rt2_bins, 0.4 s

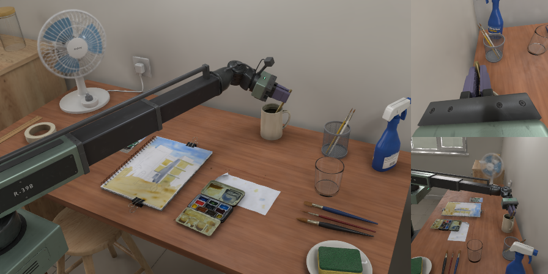R 893 -425 162, 16 -92 -36, -99 -17 0, 7. Camera -287 -833 839, 71 44 -56, 49 -87 -6

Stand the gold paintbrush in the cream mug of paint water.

0 128 128 128 128 128 128 120
